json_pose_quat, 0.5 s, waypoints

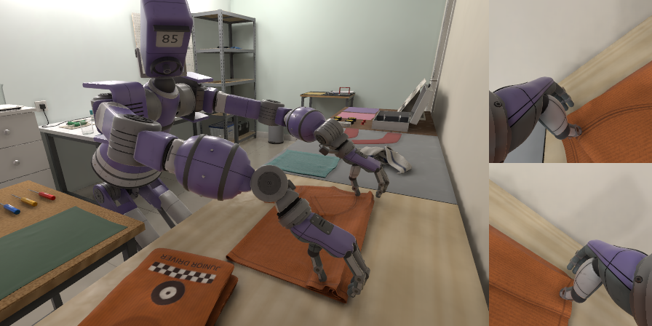R 775 -258 31, 19 0 -98, 98 0 19, 41, tips 15 17 124, 21 75 126, 4 73 125, -13 75 122. L 775 155 31, 19 1 -98, -98 0 -19, 43, tips 15 -16 125, 20 -74 126, 4 -73 125, -13 -76 122. Base. Camera 839 -703 418, -48 81 -34, 87 50 -2
{"right": {"position": [0.775, -0.258, 0.031], "rotation": [0.069, 0.705, 0.703, 0.067], "gripper": 0.041, "thumb": [0.015, 0.017, 0.124], "index": [0.021, 0.075, 0.126], "middle": [0.004, 0.073, 0.125], "ring": [-0.013, 0.075, 0.122]}, "left": {"position": [0.775, 0.155, 0.031], "rotation": [0.069, -0.703, 0.704, -0.065], "gripper": 0.043, "thumb": [0.015, -0.016, 0.125], "index": [0.020, -0.074, 0.126], "middle": [0.004, -0.073, 0.125], "ring": [-0.013, -0.076, 0.122]}, "base": [0.000, 0.000, 0.000]}

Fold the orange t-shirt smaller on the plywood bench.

{"right": {"position": [0.793, -0.258, 0.032], "rotation": [0.104, 0.700, 0.699, 0.106], "gripper": 0.045, "thumb": [0.015, 0.016, 0.124], "index": [0.020, 0.077, 0.125], "middle": [0.004, 0.077, 0.125], "ring": [-0.013, 0.076, 0.122]}, "left": {"position": [0.793, 0.154, 0.033], "rotation": [0.103, -0.699, 0.700, -0.104], "gripper": 0.046, "index": [0.021, -0.077, 0.125], "middle": [0.004, -0.077, 0.125], "ring": [-0.012, -0.077, 0.122]}}
